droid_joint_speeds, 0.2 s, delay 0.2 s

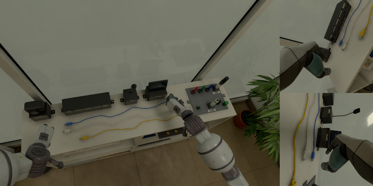R joints 24 38 -33 116 11 -47 -31, 681 -177 82, 73 -33 -60, 44 90 5, 24, tips 22 27 153, 23 88 155, 9 55 93. L joints -11 115 -30 138 5 -54 88, 392 528 119, 1 48 -88, -100 7 2, 14, tips 21 -34 153, 23 -82 155, 8 -54 93. Torso joints 556. Camera 233 162 1054, 43 -10 -90, 3 -99 13

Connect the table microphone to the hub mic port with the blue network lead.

[-0.01, 0.01, 0.01, 0.02, -0.01, 0.00, 0.01, 0.80, 0.000, 0.000, 0.000, 0.000, 0.000, 0.000, 0.000, 0.000, 0.000, -0.42, -0.69, 0.72, -0.01, -0.06, -0.52, -0.70, 0.88, 0.000, 0.000, 0.000, 0.000, 0.000, 0.000, 0.000, 0.000, 0.000, 0.000]
